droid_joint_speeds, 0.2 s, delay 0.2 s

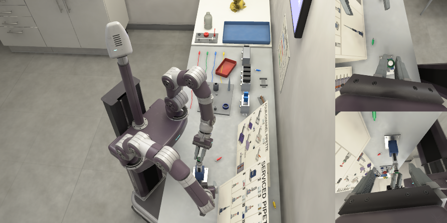R joints 0 43 23 75 -143 -77 29, 417 -56 226, -48 58 -66, -77 -64 -1, 94. L joints 1 -2 49 125 92 36 14, 301 60 217, 14 -59 -80, -97 -23 0, 23. Torso joints 774. Base. Camera 866 -647 1707, -47 44 -76, 76 64 -10

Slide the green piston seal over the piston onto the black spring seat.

[0.00, 0.00, 0.00, 0.00, 0.00, 0.00, 0.00, 0.00, -0.02, 0.00, 0.02, -0.01, 0.03, 0.00, -0.01, 0.80, 0.000, 0.000, 0.000, 0.00]
